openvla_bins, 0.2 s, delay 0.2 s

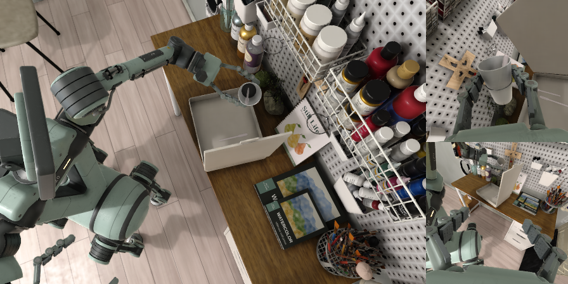R -249 244 624, 52 -48 71, 75 65 -11, 116. L 103 -149 884, 88 46 16, -48 83 28, 63. Camera 1083, 0 -34 -94

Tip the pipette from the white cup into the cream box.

128 128 128 128 128 128 255 116 127 147 153 135 141 126
